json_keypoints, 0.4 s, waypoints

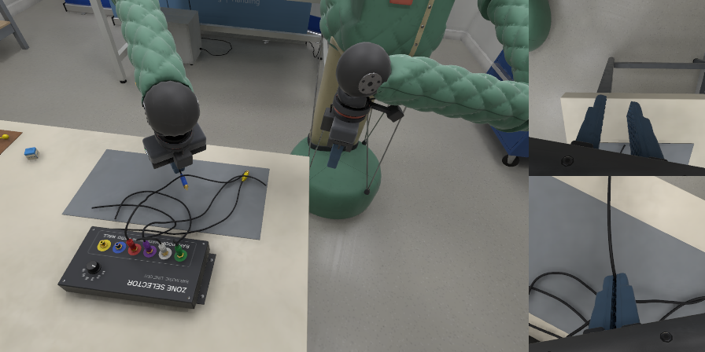R 640 -667 67, -27 -15 -95, -50 86 0, 2. L 649 -316 107, 0 1 -100, 93 -37 0, 26. Camera 1092 -519 556, -65 7 -75, 5 100 5
{"right": {"points": [672.1, -648.6, 180.8, 645.9, -676.7, 66.5, 634.7, -657.4, 66.5]}, "left": {"points": [648.4, -317.1, 226.8, 670.1, -324.8, 106.8, 627.7, -308.1, 106.8]}}

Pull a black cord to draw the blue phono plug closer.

{"right": {"points": [668.9, -647.1, 185.0, 642.3, -674.4, 70.8, 632.0, -656.7, 70.8]}, "left": {"points": [648.5, -317.0, 226.8, 670.1, -324.7, 106.8, 627.7, -308.0, 106.7]}}
